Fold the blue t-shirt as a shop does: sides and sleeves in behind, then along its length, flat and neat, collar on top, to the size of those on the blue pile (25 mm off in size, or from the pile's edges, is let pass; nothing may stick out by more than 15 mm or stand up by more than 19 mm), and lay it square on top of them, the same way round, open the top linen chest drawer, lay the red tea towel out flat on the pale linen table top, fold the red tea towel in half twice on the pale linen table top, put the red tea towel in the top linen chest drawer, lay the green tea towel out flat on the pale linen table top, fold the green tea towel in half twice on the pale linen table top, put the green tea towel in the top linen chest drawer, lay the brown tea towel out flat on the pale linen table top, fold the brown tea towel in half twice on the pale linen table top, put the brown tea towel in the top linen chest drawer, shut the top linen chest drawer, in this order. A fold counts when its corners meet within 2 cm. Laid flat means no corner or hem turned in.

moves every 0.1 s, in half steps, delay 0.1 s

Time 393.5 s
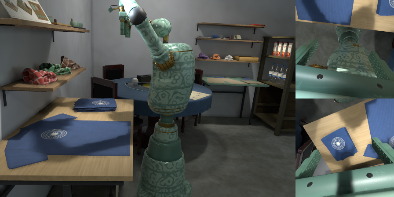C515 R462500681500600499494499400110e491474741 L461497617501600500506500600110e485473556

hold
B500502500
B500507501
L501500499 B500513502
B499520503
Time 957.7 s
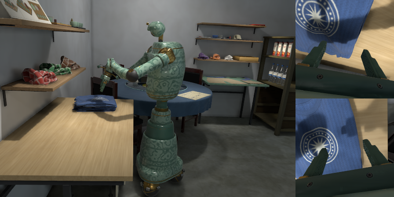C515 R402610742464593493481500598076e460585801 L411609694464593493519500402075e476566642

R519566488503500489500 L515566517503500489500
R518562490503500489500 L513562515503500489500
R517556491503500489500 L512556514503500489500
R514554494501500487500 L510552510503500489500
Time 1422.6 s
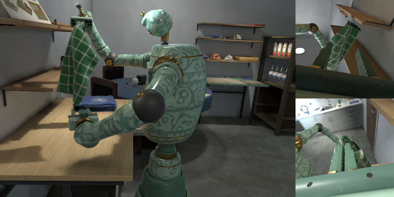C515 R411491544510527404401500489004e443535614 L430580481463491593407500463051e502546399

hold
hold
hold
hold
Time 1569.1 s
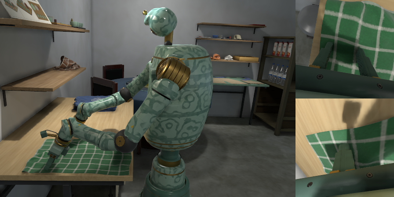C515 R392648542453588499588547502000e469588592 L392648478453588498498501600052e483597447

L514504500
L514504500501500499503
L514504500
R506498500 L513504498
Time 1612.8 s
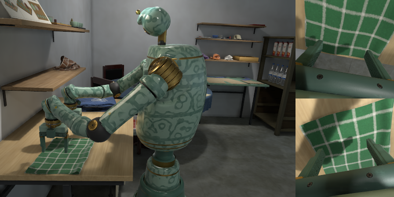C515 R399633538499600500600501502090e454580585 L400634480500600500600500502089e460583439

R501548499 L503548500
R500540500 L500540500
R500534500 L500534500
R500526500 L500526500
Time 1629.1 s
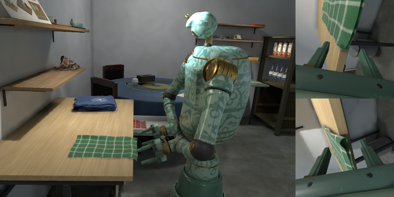C515 R495648561407537499537593501063e542596626 L496648507407538499538593501063e556599442

L501498501
hold
hold
hold
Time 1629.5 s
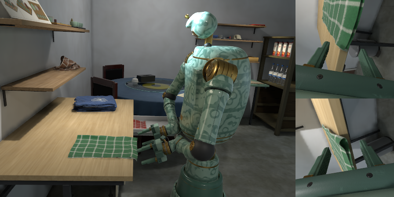C515 R495648561407537499537593501063e542596626 L496648507407538498538593501063e556599442

hold
hold
R499500501
hold
R501500501
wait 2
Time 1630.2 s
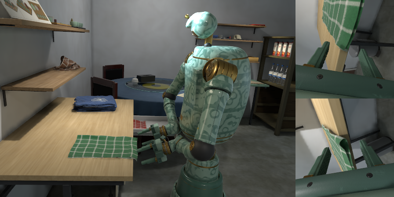C515 R495648561407537499537593501063e542596627 L496648507407538498538593501063e556599442

R487500499 L490502499e487498502
R474502498 L479502499e480496503
R469502498 L475502501
R470500499 L477502501
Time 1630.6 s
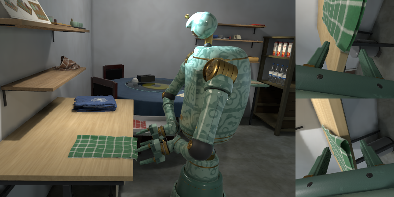C515 R491649561407537499537593501063e540595626 L493649507407538498538593501063e553598443

R472500501 L477502501
R473500499500500500493 L477500501500500500492
R480498498 L483498500
R490496499500500500491 L492496500500500500491
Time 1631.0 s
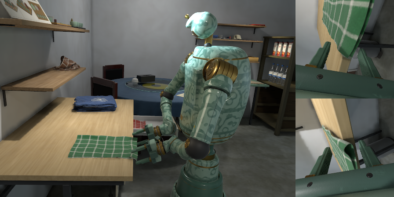C515 R485649560407537499537593501056e537594625 L488649507407538498538593501055e551598443

R496494502 L497494500
R497494500500500500493 L499492499500500500492
R499494501 L500494500
R501494499500500500493 L501494501500500500493
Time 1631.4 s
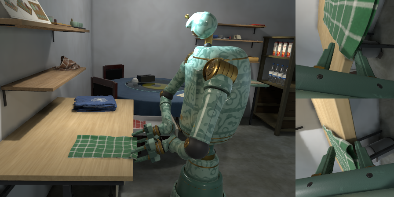C515 R485648560407537499537593501043e537594625 L488648507407538498538593501042e551598443

R503496500 L504494501
R503496500500500500492e493496502 L503494500500500500493
R503494500 L503496500
R503494500500500500493 L503496500500500500492
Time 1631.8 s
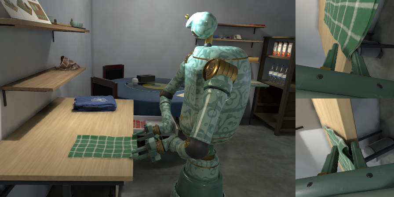C515 R485647560407537499537593501028e536593626 L488647507407538498538593501028e551598443

R504500501 L503500500
R504504501500500500492 L503504500500500500493
R504506498 L504506498
R504506498500500500496 L506506500500500500495
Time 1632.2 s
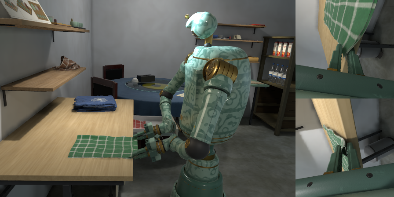C515 R486647560407538499538593501013e536594626 L489647507407538498538593501013e551598443

R503504500
R503504500500500500495 L503504500500500500495
R503506500 L503506500
R504508501 L504508501
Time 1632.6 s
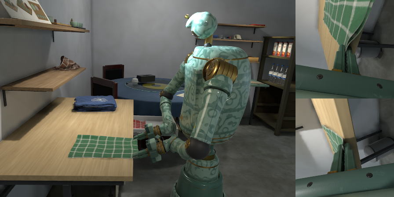C515 R486648560407537499537593501003e537594625 L489648507407537498537593501003e552598443

L504508501
hold
hold
hold
hold
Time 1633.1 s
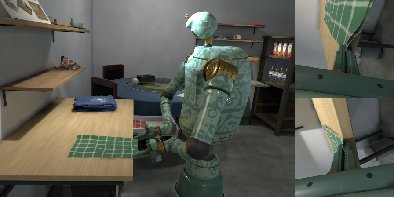C515 R486649560407537499537593501003e537594625 L489648507407536498536593501003e552598443

R497498500498500496500 L497502500500500494500
R492492500500500494500 L492496500500500492500
R486486500500500494500 L486490500
R482482499501500493500 L482484499501500493500
R479478499500500489500 L477478498500500489500e477484489
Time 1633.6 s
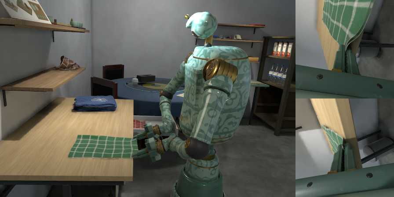C515 R484647561408540499540592501003e535593626 L488647507408540498540592501003e550597442

R476474499500500483500 L469470498500500486500
R470470499501500482500 L467470499501500482500
R469466501501498482500 L469466501501500482500
R470466499498498482500 L469466501501500482500
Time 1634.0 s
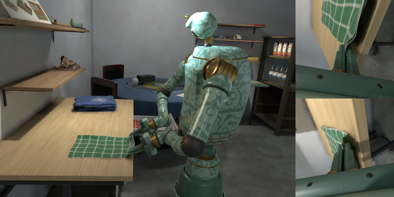C515 R479641560414550499550586501003e530588629 L481641507414550498550586501003e545594440

R470468499499500480500e468470508 L470470499499500480500
R473474499501500479500 L473474499501500479500
R476478499501500479500 L475476501501500476500
R479482499499500477500 L477480501501500476500
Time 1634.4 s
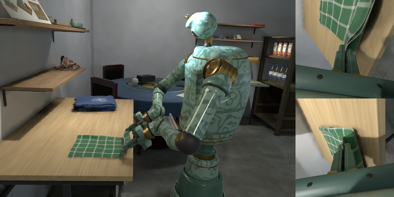C515 R472635560422563499563578501003e524582631 L475635507422563498563578501003e539590440

R479482499501500476500 L479482499501500476500e468480502
R479482499501500476500 L479484499501500476500e468478505
R480484498501500476500 L480484501501500476500e470480508
R482486499501500476500 L483486500501500476500e472484509
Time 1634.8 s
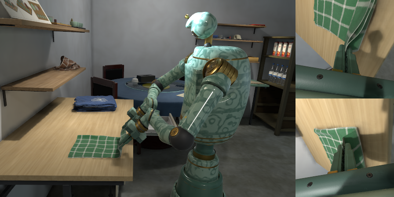C515 R468631560434575499575566501003e519576630 L470631506434575499575566502003e533586441

R483488500499500477500 L484488499501500479500
R489492500500500486500 L492494500500500486500
L497496500
hold
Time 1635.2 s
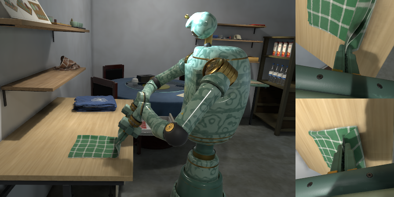C515 R465630560444583499583556501003e516573629 L468630507444583499583556502003e529584442

hold
L500500500
hold
B504500500
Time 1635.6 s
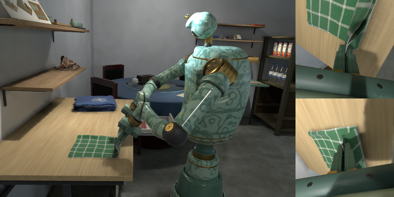C515 R465630560444583499583556501003e516573629 L468630506444583499583556502003e529584442

B509500500
B514500499
B517500499
B521500500
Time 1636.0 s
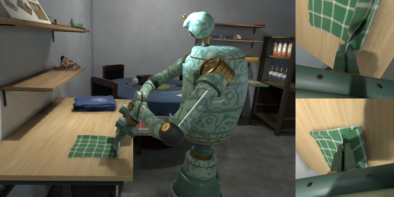C515 R460630560444583499583556501003e511573629 L462630507444583499583556501003e524585442

B524500500
B526500499
R500500500 B528499499
B528499499
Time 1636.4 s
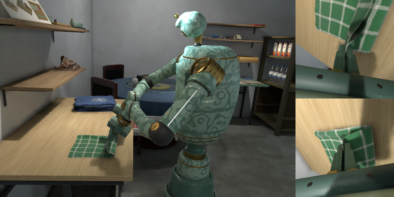C515 R449630560444583499583556501003e500573629 L451630507444583499583556501003e513584442

B527500499
B526500499
B524500500
B522500500
